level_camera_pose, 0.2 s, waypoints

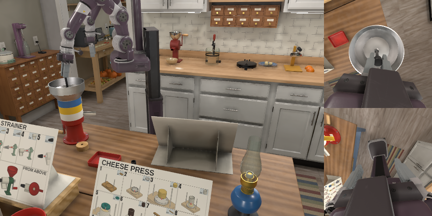R -498 362 1798, 0 100 0, -18 0 98, 94. L -555 391 1371, -19 97 -15, -64 -1 77, 23. Base. Camera 1588, -1 40 91, 100 1 0
R375591700500600500482500598094 L361598593481597485436499577023 B500500500

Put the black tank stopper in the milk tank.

L361599593482597485436500577000
